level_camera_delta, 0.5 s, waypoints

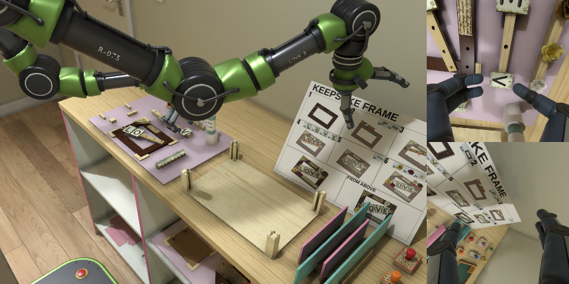R 384 443 757, 69 71 16, 69 -71 16, 126, tips 0 -75 146, 12 74 147, -12 74 147. L -98 722 1058, -3 100 -2, 72 4 69, 45, tips 0 32 129, 12 -30 130, -12 -30 130. Base. Camera 769, 0 60 80, 100 -1 0

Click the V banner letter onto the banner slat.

R499499500i500500500m500500500 L505519501500501500501t500499499i500500500m500500500 B500500500
